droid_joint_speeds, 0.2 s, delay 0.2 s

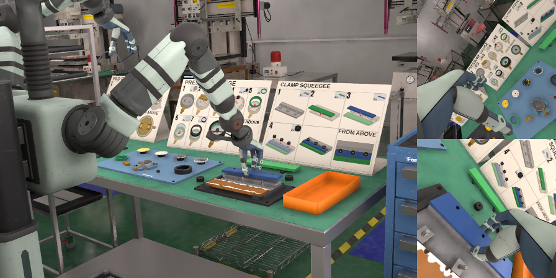R joints 144 26 0 111 9 6 -26, 534 -311 849, -1 -3 -100, 100 1 -1, 31, tips 12 15 105, 20 58 106, 5 58 105, -9 36 47. L joints 170 17 56 86 75 -41 -28, 443 123 1218, 0 0 -100, -100 0 0, 81, tips 13 10 103, 18 -89 104, 3 -89 105, -11 -90 102. Torso joints 627. Base. Camera -610 -1126 1298, 74 63 -24, 64 -77 -6

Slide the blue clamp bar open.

[-0.02, 0.00, 0.01, 0.00, 0.00, 0.01, 0.00, 0.80, 0.000, 0.000, 0.000, 0.000, 0.000, 0.000, 0.000, 0.000, 0.000, 0.000, 0.000, 0.000, 0.00, 0.00, 0.00, 0.00, 0.00, 0.00, 0.00, 0.00, 0.000, 0.000, 0.000, 0.000, 0.000, 0.000, 0.000, 0.000, 0.000, 0.000, 0.000, 0.000, 0.000, 0.000, 0.000, 0.00]
